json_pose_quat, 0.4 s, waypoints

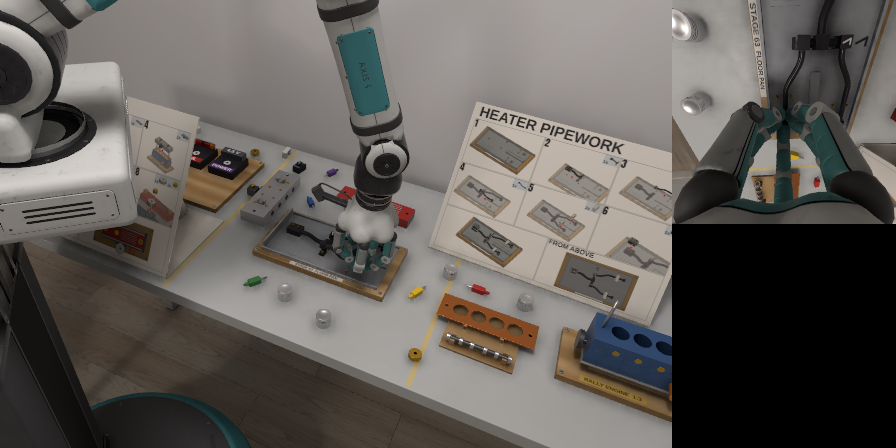R 517 1 51, -4 9 -100, 99 -15 -5, 8, tips 0 -10 145, 11 -1 144, 8 10 147, -9 11 145, -9 -4 146. Base. Camera 208 -659 733, 28 72 -64, 95 -32 6
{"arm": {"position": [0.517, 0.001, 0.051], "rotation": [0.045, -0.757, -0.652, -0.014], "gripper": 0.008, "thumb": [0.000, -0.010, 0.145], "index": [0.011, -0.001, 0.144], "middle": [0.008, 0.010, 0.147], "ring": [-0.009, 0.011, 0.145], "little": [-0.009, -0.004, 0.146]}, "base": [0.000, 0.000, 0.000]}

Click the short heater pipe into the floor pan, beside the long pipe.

{"arm": {"position": [0.517, 0.001, 0.048], "rotation": [0.045, -0.751, -0.659, -0.013], "gripper": 0.001, "thumb": [0.000, 0.003, 0.137], "index": [-0.007, 0.001, 0.133], "middle": [-0.007, -0.006, 0.132], "ring": [0.002, -0.003, 0.134], "little": [0.010, 0.004, 0.132]}}
